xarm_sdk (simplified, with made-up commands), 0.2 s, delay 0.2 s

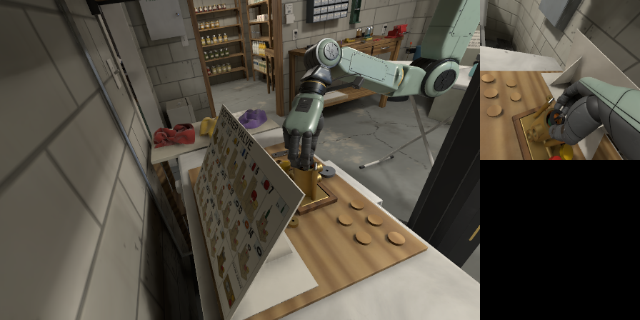R 464 248 139, 0 2 -100, 42 91 2, 34, tips 20 30 149, 31 82 150, 8 83 150, -13 51 67. Base. Camera 499 752 476, 24 -80 -55, -97 -20 -13
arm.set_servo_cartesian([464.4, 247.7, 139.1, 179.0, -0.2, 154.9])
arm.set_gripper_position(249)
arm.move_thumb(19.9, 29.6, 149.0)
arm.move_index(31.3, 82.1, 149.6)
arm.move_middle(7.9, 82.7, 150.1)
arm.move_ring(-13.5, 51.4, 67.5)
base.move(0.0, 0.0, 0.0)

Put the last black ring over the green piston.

arm.set_servo_cartesian([464.5, 247.7, 138.3, 179.0, -0.2, 154.9])
arm.set_gripper_position(259)
arm.move_thumb(19.8, 28.6, 149.0)
arm.move_index(31.2, 83.2, 149.6)
arm.move_middle(7.9, 83.7, 150.0)
arm.move_ring(-13.5, 51.0, 67.7)
base.move(-0.1, 0.0, 0.0)
